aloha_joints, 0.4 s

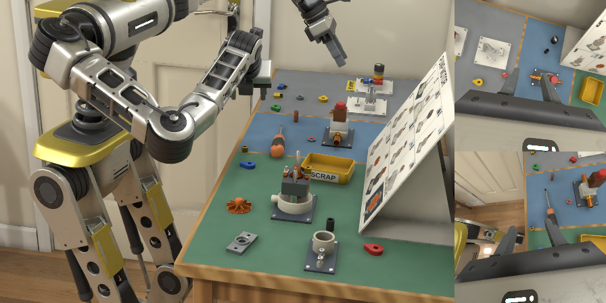R joints 64 9 -69 107 -97 72 -22, 297 149 161, -22 63 -74, 94 35 2, 58. L joints 92 93 -87 119 -110 69 43, 429 438 186, 52 13 -84, 24 -97 0, 44. Torso joints 427. Base. Camera 944 -1324 753, -39 82 -42, 90 43 1
[1.599, 1.625, -1.521, 2.082, -1.912, 1.212, 0.755, 0.40, 1.117, 0.165, -1.209, 1.872, -1.696, 1.255, -0.377, 0.53, 0.427, 0.000, 0.000, 0.000]

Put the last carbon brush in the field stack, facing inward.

[1.596, 1.637, -1.520, 2.079, -1.913, 1.199, 0.743, 0.40, 1.074, 0.052, -1.362, 1.709, -1.749, 1.249, -0.519, 0.53, 0.427, 0.000, 0.000, 0.000]
